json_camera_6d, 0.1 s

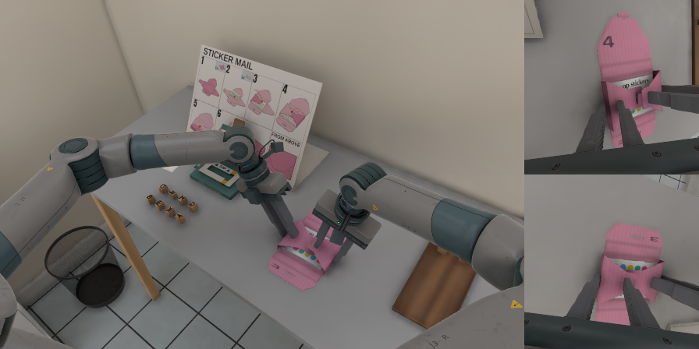R 154 172 962, -12 58 80, -79 -55 28, 43. L 65 139 1022, 45 80 41, 66 1 -75, 22. Camera 845, -10 -71 -70
{"right": {"position": [0.154, 0.172, 0.962], "rotation": [-0.604, 0.599, -0.526, -0.788, -0.548, 0.281], "gripper": 0.043}, "left": {"position": [0.065, 0.139, 1.022], "rotation": [0.600, -0.605, 0.523, 0.663, 0.010, -0.749], "gripper": 0.022}}

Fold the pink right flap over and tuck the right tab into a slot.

{"right": {"position": [0.153, 0.173, 0.965], "rotation": [-0.604, 0.599, -0.526, -0.795, -0.501, 0.343], "gripper": 0.043}, "left": {"position": [0.063, 0.141, 1.025], "rotation": [0.601, -0.604, 0.524, 0.666, 0.014, -0.746], "gripper": 0.022}}
